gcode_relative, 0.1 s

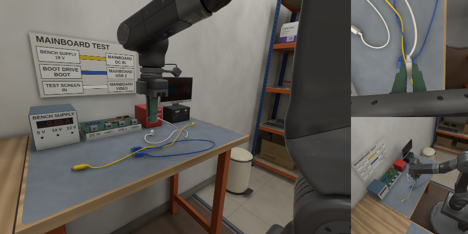R 505 55 124, 0 0 -100, -100 4 0, 9. Base. Camera 68 310 263, 75 -61 -26, -62 -78 3

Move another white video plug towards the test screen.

G91 G1 X-5.1 Y-20.7 Z9.4 A0.2 B-0.1 C0.2 S0.0
